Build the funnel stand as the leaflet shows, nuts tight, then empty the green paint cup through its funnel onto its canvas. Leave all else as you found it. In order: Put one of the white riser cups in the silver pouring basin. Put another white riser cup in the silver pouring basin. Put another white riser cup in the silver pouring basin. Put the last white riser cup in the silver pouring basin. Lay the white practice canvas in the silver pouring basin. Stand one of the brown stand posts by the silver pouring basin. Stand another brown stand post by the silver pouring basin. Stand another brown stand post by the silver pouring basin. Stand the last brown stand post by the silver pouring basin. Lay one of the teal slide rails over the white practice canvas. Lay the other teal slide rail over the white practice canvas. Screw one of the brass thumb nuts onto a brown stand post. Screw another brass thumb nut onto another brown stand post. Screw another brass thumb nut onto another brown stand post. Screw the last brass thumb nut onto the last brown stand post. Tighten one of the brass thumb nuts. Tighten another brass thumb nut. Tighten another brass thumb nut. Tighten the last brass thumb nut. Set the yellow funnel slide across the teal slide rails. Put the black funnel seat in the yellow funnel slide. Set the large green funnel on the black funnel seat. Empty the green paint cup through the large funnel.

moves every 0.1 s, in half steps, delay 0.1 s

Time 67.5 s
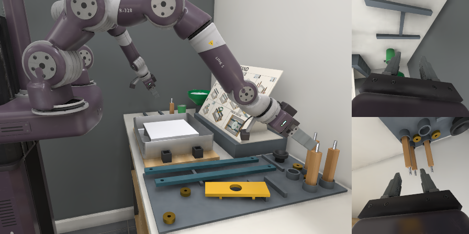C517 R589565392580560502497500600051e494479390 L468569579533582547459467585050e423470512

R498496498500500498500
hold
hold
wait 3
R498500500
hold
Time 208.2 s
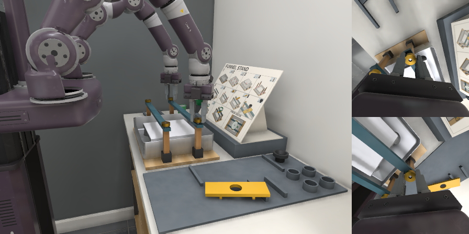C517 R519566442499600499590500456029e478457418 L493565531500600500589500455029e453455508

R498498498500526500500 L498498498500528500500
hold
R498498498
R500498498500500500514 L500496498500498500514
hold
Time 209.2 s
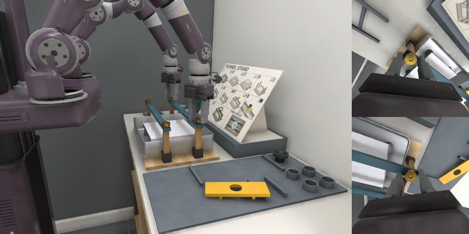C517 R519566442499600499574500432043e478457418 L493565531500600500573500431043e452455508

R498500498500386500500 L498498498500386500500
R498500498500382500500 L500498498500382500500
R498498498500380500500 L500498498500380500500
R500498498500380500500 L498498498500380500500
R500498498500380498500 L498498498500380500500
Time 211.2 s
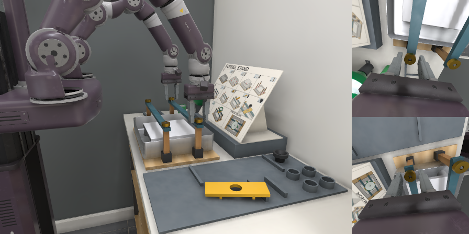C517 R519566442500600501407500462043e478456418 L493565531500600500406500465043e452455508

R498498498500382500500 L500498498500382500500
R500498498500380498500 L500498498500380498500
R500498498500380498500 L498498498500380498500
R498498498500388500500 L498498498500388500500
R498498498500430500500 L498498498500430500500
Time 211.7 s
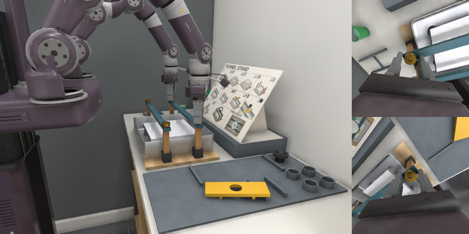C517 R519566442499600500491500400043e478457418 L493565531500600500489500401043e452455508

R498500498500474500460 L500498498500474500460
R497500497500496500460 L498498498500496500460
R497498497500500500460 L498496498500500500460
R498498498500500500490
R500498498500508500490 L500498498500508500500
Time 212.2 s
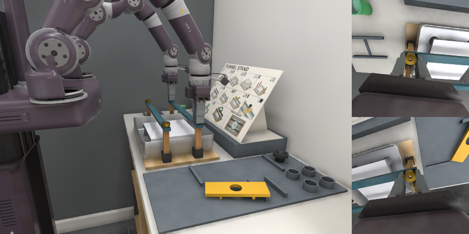C517 R519566442499600500522500403029e478457418 L493565531500600500521500402029e452455508

R500498498500550500490 L500498498500550500500
R498498498500594500500 L498498498502594500500
R498498498500614500500 L498498498500614500500
R498498498500618500500 L498498498500618500500
R498498498500620500500 L498498498500620500500
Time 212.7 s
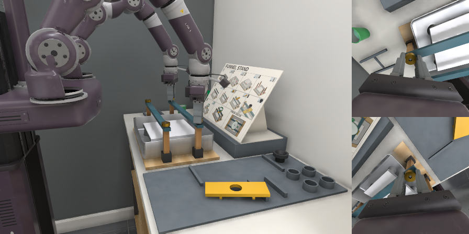C517 R519566442499600500467500406029e478457418 L493565531500600500465500406029e452455508

R498498498500620500500 L498498498500620500500
R498498498502620502500 L498498498500620500500
R498498498502618502500 L498498498500618500500
R498498498500620502500 L498498498502620500500
R498498498500620502500 L498498498502620502500
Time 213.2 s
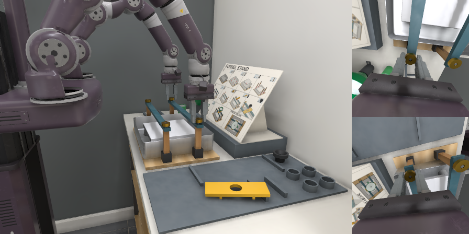C517 R519566442500600501401500486029e478456418 L493565531500600499401500488029e452455508

R498498498502620500500 L498498498502620502500
R498498498502620500500 L498498498500620502500
R498498498502618502500 L498498498500620502500
R498498498502618502500 L498498498502618502500
R498498498502620502500 L498498498502618500500
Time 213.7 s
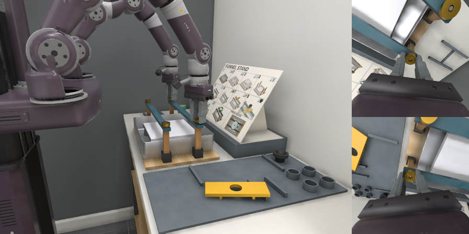C517 R519566442501600500442501582029e477456418 L493565531500600499444501583029e452455508

R498498498502620502500 L496498499502620500500
R498498498502620500500 L496498499502620500500
R498498498502620500500 L498498498502620502500
R498498498502620500500 L498498498502620502500
R498498498502620500500 L498498500500620502500
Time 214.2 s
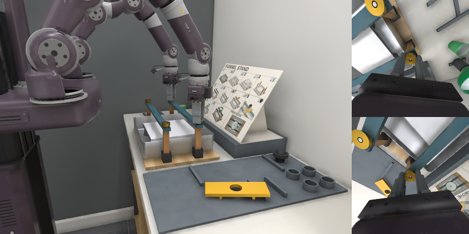C517 R519566442501600499547501588029e477457418 L493565531500600500548500588029e452455508

R498498500502620500500 L498498500500620500500
R498498500502618500500 L498498498500620500500
R498498500502618500500 L498498498502620500500
R498498498502620500500 L498498498502618500500
R498498498502620500500 L498498498502618500500
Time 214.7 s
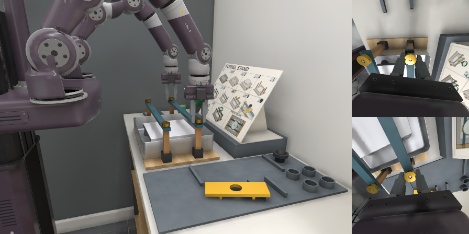C517 R519566442500600499600500499029e478457419 L493565531500600500600500496029e452455508

R498498498502610500500 L498498498502610502500
R498498498500570500500 L498498498500570502500
R500498498500528500500 L498498500500528500500
hold
hold
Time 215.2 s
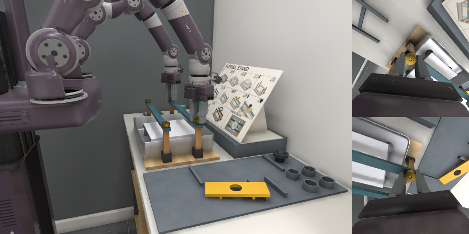C517 R519566442499600499572500431029e478457418 L493565531500600500571500429029e452455508

hold
hold
R498498498500500500514 L500498498502500500514
hold
hold
hold
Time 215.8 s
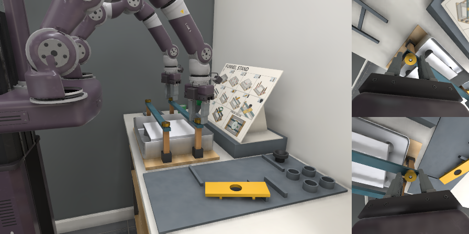C517 R519566442499600500572500431043e478457418 L493565531501600500571500429043e452455508

R498498498500474500500 L498496498500474500500
R498498498500426500500 L498496498498428500500
R500498498500394498500 L498498498498394500500
R500498498500382498500 L498500498500382500500
R498498498498380500500 L498498498500380500500
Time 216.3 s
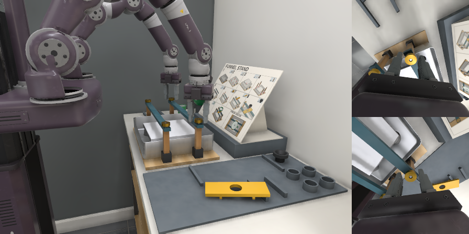C517 R519566442500600499598500480043e478457418 L493565531500600500597500478043e452455508

R498498498498380500500 L500498498500380500500
R500498498500382500500 L500498498500380500500
R500500498500382500500 L498498498500380500500
R500500498500380500500 L498498498500382500500
R498498498500380500500 L498498498500382500500
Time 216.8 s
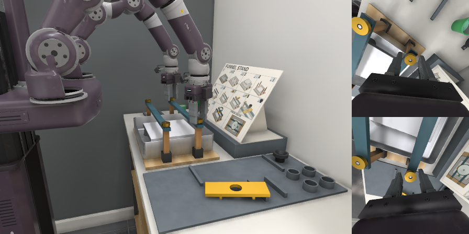C517 R519566442500600499563500578043e478457418 L493565531500600500564500577043e452456508

R498498498500380500500 L498498498500380498500
R498498498498382498500 L498498498500380498500
R498498498498382498500 L500498498498380500500
R498498498500380500500 L500498498498382500500
R500498498500380500500 L498498498500380500500
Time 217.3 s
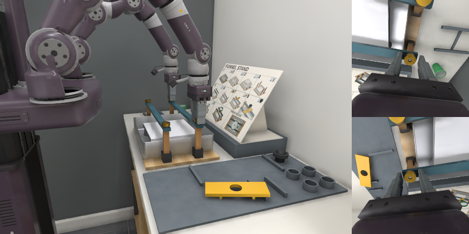C517 R519566442501600500460501592043e477456418 L493565531499600500461500592043e452456508

R500498498500380500500 L497498497500380498500
R498498498500382500500 L499496496500382498500
R498498498498380498500 L500496498500380500500
R500498498498380498500 L500498498500380500500
R500498500500380500500 L498500498500380498500
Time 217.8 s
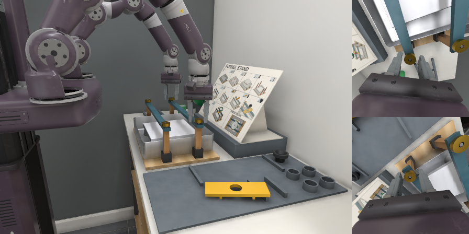C517 R519566442500600500400500505043e478456418 L493565531500600500400500507043e452456508

R498500498500382500500 L498498498500382498500
R497500497500382498500 L498496498500382500500
R498498498500380498500 L498498498500380500500
R498498498500380500500 L500498498500380498500
R498498498500380500500 L500498498500380498500
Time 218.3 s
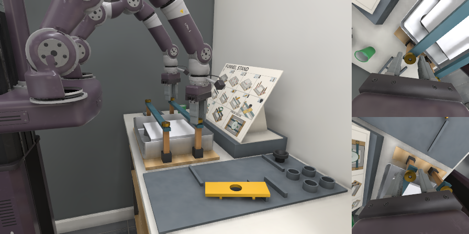C517 R519566442499600501449500414043e478457418 L493565531500600500448500415043e452455508

R500498498500380498500 L498498498500380500500
R500498498500408498500 L498498498500408500500
R498498498500454500500 L498498498500454500500
R498498498500488500460 L498498498500488500460
R498498498500498500460 L500498498500500500460
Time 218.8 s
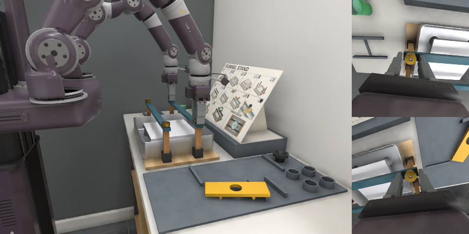C517 R519566442499600500522500403043e478457418 L493565531500600500521500402043e452455508

R498498498500500500470 L500498498500500500461
hold
R500500498500528500500 L498498498500528500500
R500500498500574500500 L498498498500574500500
R498500498500606500500 L498498498500606500500
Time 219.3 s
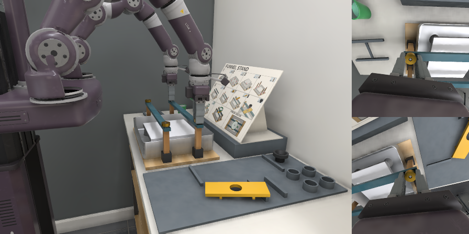C517 R519566442499600500508500400029e478457418 L493565531500600500506500400029e452456508

R498500498500618500500 L500498498500618500500
R498500498502618500500 L500498498500618500500
R498500498502620500500 L498498498500620500500
R498500498502620502500 L498498498500620500500
R500500498502620502500 L498498498500620500500
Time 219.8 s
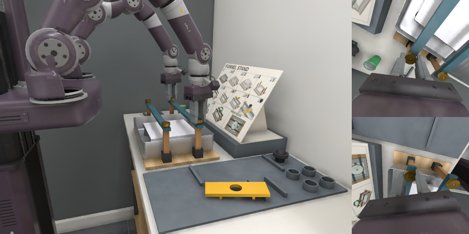C517 R519566442500600501416501446029e478457418 L493565531501600500415500447029e452456508

R500500498500618502500 L497498497500618502500
R498500498500620502500 L497498497502620502500
R498500498502620500500 L497498497502620502500
R497500497502620500500 L498498498500620502500
R498500498502620502500 L498498498500620502500
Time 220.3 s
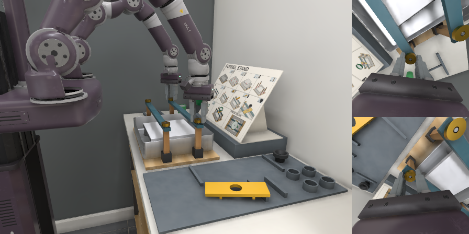C517 R519566442501600500413501550029e477456418 L493565531500600500414500551029e452456508

R498500498502620502500 L498498498500620502500
R498500498502620502500 L498498498502620502500
R498500498502620502500 L498498498502620500500
R498500498502618502500 L498498498502620500500
R498500498502618500500 L498498500502620502500
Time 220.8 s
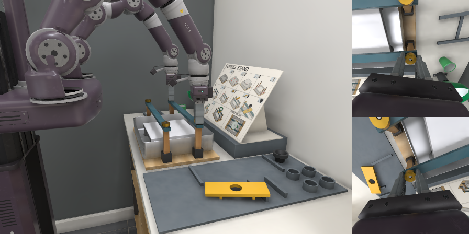C517 R520566442501600499505501600029e478457418 L493565531500600500507500600029e452456508

R498500498502620500500 L498498500502618502500
R498500500502620500500 L498498500500618500500
R498500500502620500500 L498498500500620500500
R498500500502620500500 L498498498502620500500
R498500498502620500500 L498498498502620500500
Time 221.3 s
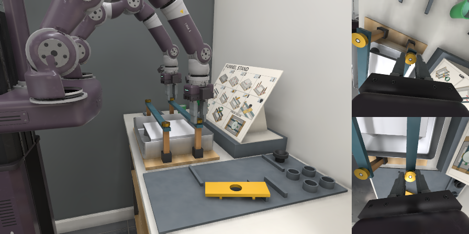C517 R519566442500600499591501541029e478457419 L493565531500600500592500540029e452456508

R498498498502618500500 L498498498502620500500
R498498500502618500500 L500498498500618500500
R498498500502620500500 L500498498500618500500
R498498500502594500500 L498498498502594500500
R500498498500546500500 L498498498502546500500
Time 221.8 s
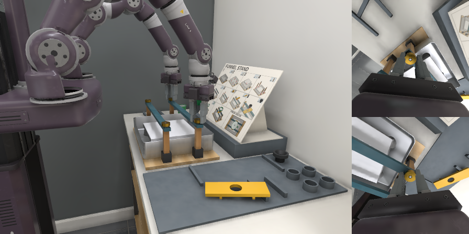C517 R519566442499600499580500439029e478457418 L493565531500600500579500438029e452456508

L498498500500512500500
hold
hold
R498498498
R498498498500500500514 L498498498502500500514
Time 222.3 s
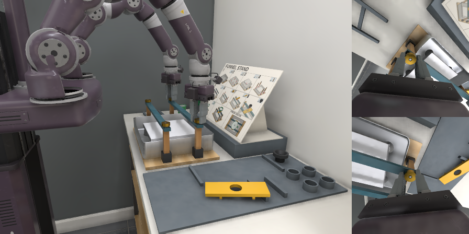C517 R519566442499600499572500431029e478457418 L493565531500600500571500430029e452456508

hold
hold
hold
R498500498500474500500 L500498498500474500500
R500500498500428498500 L500498498500428500500
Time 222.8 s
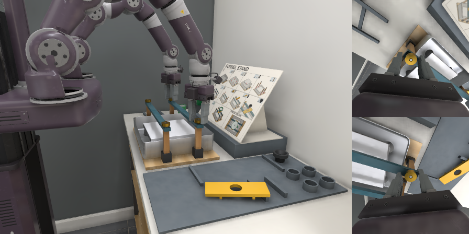C517 R519566442499600499574500432043e478457418 L493565531500600500572500431043e452456508

R500498498500394498500 L498498498500394500500
R498498498500382500500 L498498498500382500500
R498498498500382500500 L498498498500382500500
R500498498500382500500 L500498498500382500500
R500498498500380500500 L500498498500380498500
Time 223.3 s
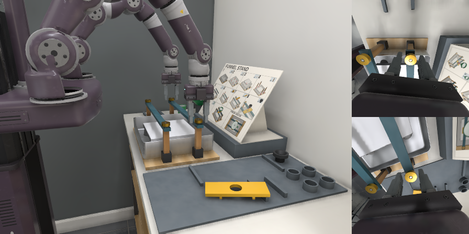C517 R519566442500600499597500523043e478457419 L493565531499600501598500521043e452456508

R498498498498380500500 L498498498500380498500
R498498498498382498500 L498498498498382500500
R498498498500380500500 L498498498498380500500
R500500498500380500500 L498498498500380500500
R500500498500382500500 L497498497500382500500
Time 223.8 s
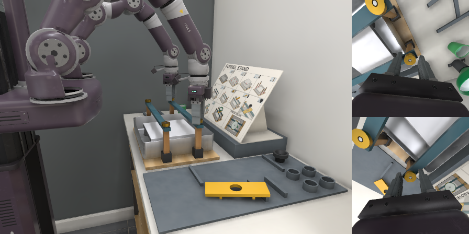C517 R519566442501600500524500597043e478457418 L493565531499600500526500597043e452456508

R498498498500382500500 L499498496500382498500
R498498498498380500500 L500498498500380498500
R498498498498380498500 L498498498500380500500
R498498498500380498500 L498498498498380500500
R500498498500408500500 L500498498500408500500
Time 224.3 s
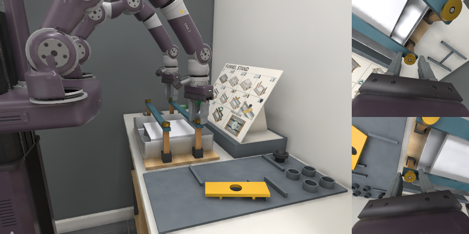C517 R519566442501600500425500566043e478457418 L493565531500600500426500567043e452456508

R500498498500454500500 L500498498500454500500
R500498498500488500460 L498498498500488498460
R498498498500500500460 L498498498500500498460
R498498498500502500460 L498498498500500500460
L500498498500500500490
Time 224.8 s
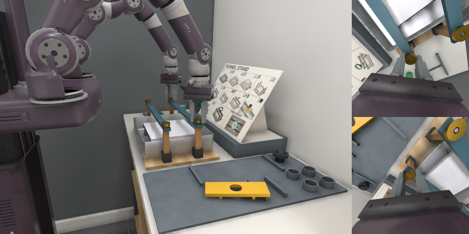C517 R519566442500600501408500539029e478457418 L493565531500600500409500541029e452456508

R498498498500526500500 L498498498500528500490
R498500498500572500500 L498498498500574500490
R498500498502606500500 L498498498500606500500
R498500498502618500500 L498498498502618500500
R498500498502618502500 L498498498502618500500
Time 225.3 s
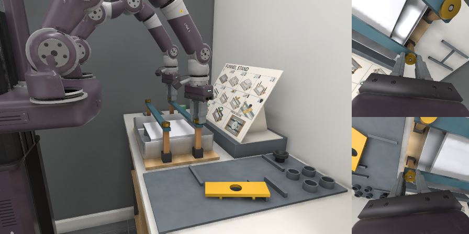C517 R519566442501600500443501582029e478457418 L493565531500600499445501583029e452456508

R498498498502620502500 L498498498502618502500
R498498498502620502500 L500498498502620502500
R498498498502620500500 L498498498500620502500
R498498498502620500500 L498498498500620500500
R498498498502620500500 L498496498500620500500
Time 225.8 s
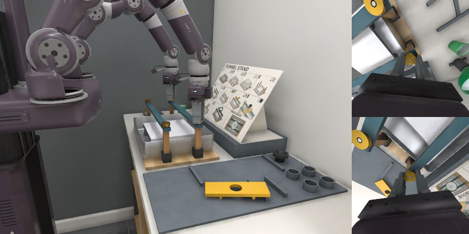C517 R519566442501600499547500588029e478457418 L493565531500600500549500587029e452456508

R498498498502618500500 L498496498502620500500
R498498498502618500500 L498498498502620500500
R498498498502620500500 L498498498502620500500
R498498498500622500500 L498498498500620500490
R498498498500622500500 L498498498500620502490
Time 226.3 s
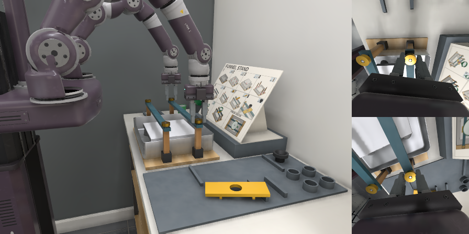C517 R519566442500600499600500500029e478457418 L493565531500600500600500498029e452456508

R498500498502620500500 L498498498502620502490
R498500498502594500500 L498498498500596500500
R498498498500548500500 L498498498500548500500
hold
hold
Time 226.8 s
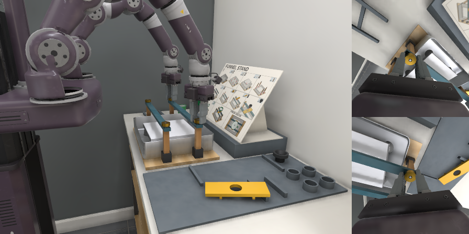C517 R519566442499600499573500431030e478457418 L493565531500600500571500430029e452456508

L498498498500502500500
R498498498502502500500
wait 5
L496498501
hold
hold
R498498498500500500517 L496498501500500500517
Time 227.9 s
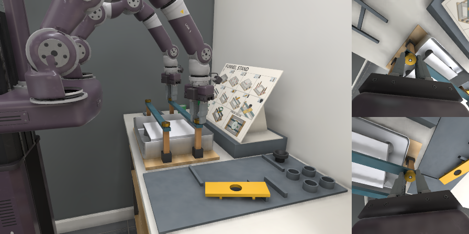C517 R519566442499600500572500431029e478457418 L493565531500600500571500430029e452456508

hold
L498498498
hold
R500490498500498500500 L499484496500500502500
R501472494500496500500 L497458497497500505500
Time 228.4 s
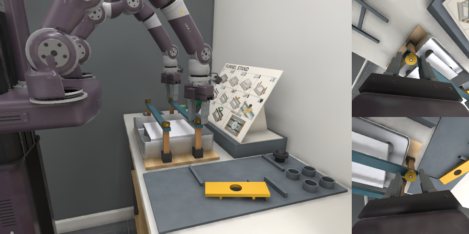C517 R519566442499600500572500431046e478457418 L493565531500600500571500430046e452456508

R504464481500480500530 L498438500495496507500
R512472461500458500500 L501428506496490509500
R522490440500434500500 L509442512500480502500
R530504422500414502500 L521470522508468488500
R534510411500400500500 L529492529511460477500
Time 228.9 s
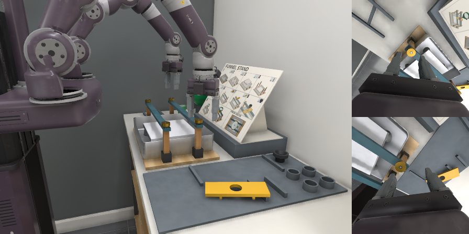C517 R523561432499600500593501462076e477453413 L494551533498600499578501438046e449450507

R535512407498396500500 L529498533512456471500
R535512407498396498500 L528496533514456468500
R535512407500394498500 L528494535513458466500
R535510407500394498500 L530496534512460463480
R536512408498394500500 L532494534513460456500
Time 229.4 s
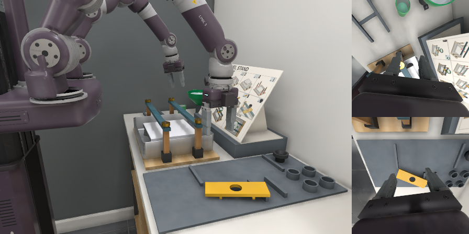C517 R532564408499600500584500554076e484456401 L503551542522597513594482471044e445449507

R531514418498404498500 L528494533511462455500
R525518433498424498500 L525492529505466456500
R521520446498436498500 L522492528503468458500
R516524460498452498500 L516494527499468465500
R507528476500472500500 L510496520489470470500
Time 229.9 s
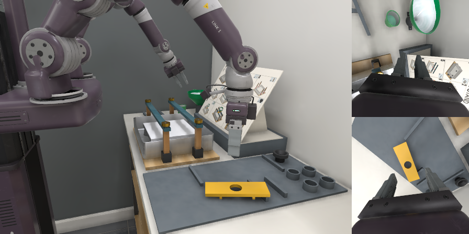C517 R540569390499600500526500597076e490461390 L510549551549581531586449500026e442451507

R501528487500486500500 L508496517481474469500
R500526492500490498500 L505496515479474470500e453574481
R501526494498492498500e507510496 L505498515477472470500e479544496
R503532495498494500500e514526499 L504502520457460470500e497522515
R503536497500496500500e514530497 L502504518433446472500e504506530
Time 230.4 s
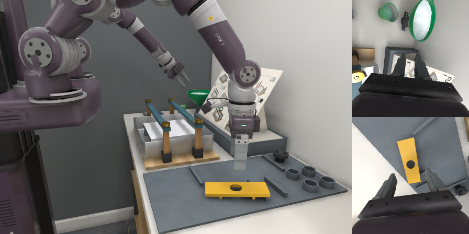C517 R541577387500600499513501599076e493467388 L513549555560573532565432533026e432466503

R500522498e504520499 L499500515416440479500e519488543
L499502513411444486500
L514506526422452488500
L537508541437460485500
L558508551463472479500
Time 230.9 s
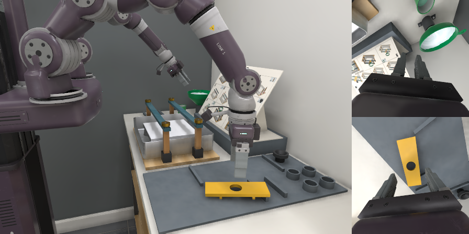C517 R541581386500600500512500599076e494471388 L516550561562578508523472593026e437466514

R500500500 L567506553486484474500
L556504543500494482500
L541502530502498491500
L522500516
hold
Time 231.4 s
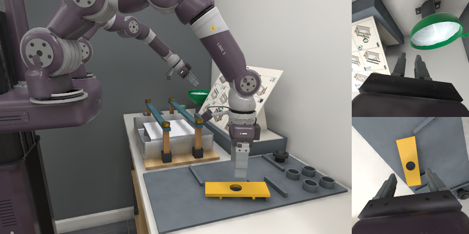C517 R541581387500600500512500599076e494471388 L530552572571570506510482598026e445479525

hold
L500496498
hold
hold
hold
hold
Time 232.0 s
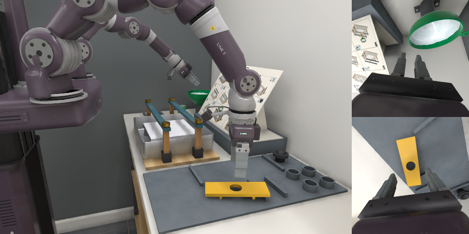C517 R541581387500600500512500599076e494471388 L531552573572570506510481598026e446480525

R498498500
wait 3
R498526498
R498554500
R500566500
R500564498
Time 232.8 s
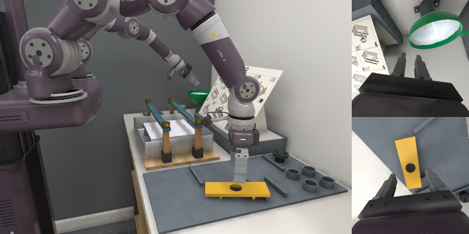C517 R541587387500600500512500599076e496475388 L531552573572570506510481598026e446480525

R498556498500500500500
R498544498
R500524500
hold
R498498498
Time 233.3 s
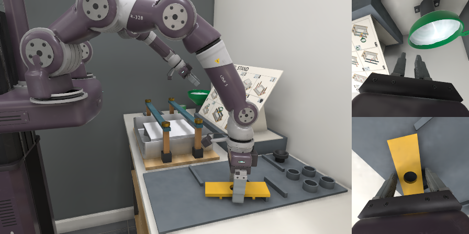C517 R541600387499600500512501599076e500486388 L531552573572570506510481598026e446480525

R498498498502500500460
R498498498502500500460
R498498498500500500460
R498498498500500500490
R498494500500500500490
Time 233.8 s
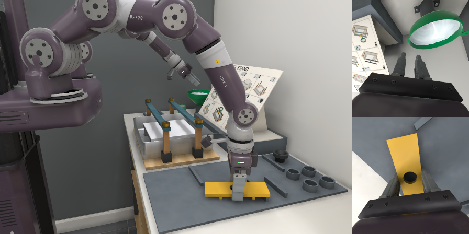C517 R541600387499600500512500599056e500486388 L531552573572570506510481598026e446480525

R498470500500500500490
R498446500
R498438498
R498446498
R498468498
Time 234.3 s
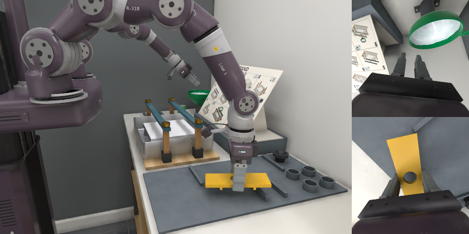C517 R541592387500600500512500599055e497479388 L531552573572570506510481598026e446480525

hold
hold
hold
hold
R498472500
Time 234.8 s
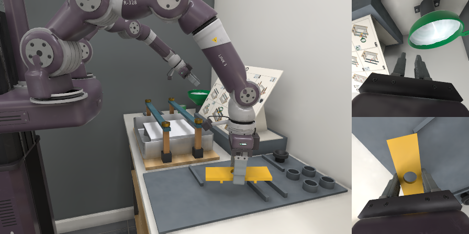C517 R541588387499600500512500599055e497476388 L531552573572570506510481598026e446480525

R496444501
R493418508498498500500
R488404519
R476398540500496500500
R466406559500494502500
